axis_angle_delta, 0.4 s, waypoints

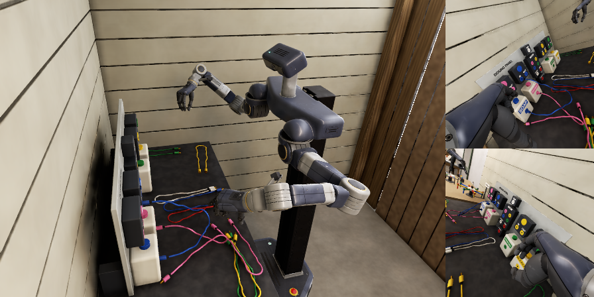R 409 -427 334, 12 33 -94, 76 58 30, 24, tips 15 27 124, 24 66 125, 6 67 126, -10 40 66, -21 39 59. L 411 422 332, 13 -32 -94, -75 59 -30, 69, tips 15 11 123, 15 -104 124, 6 -43 74, -10 -40 66, -21 -39 60. Base. Camera 619 1153 1014, -22 -83 -51, -97 25 2

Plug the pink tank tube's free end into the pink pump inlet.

right position: 0.0 -0.1 0.0; gripper: 2.4; thumb: 0.0 0.0 0.0; index: 0.0 0.0 0.0; middle: 0.0 0.0 0.0; ring: 0.0 0.0 0.0; little: 0.0 0.0 0.0
left position: 1.1 -4.2 -5.2; rotation: 0.35 0.11 -0.93 10.9; gripper: 4.7; thumb: 0.0 -1.6 -0.2; index: 0.0 1.7 -0.5; middle: 0.0 0.0 0.0; ring: 0.0 0.0 -0.1; little: 0.0 0.0 0.0
base: 0.0 0.0 0.0
